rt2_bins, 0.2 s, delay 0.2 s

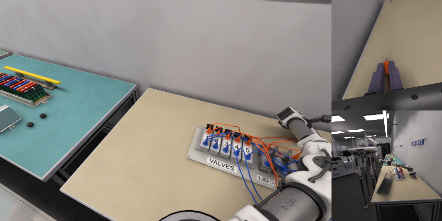R 910 -454 24, 25 -81 -53, -95 -30 0, 10. Base. Camera 247 32 592, 67 29 -69, 39 -92 0

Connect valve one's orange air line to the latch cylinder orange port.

0 128 138 165 128 128 128 255 128 128 128
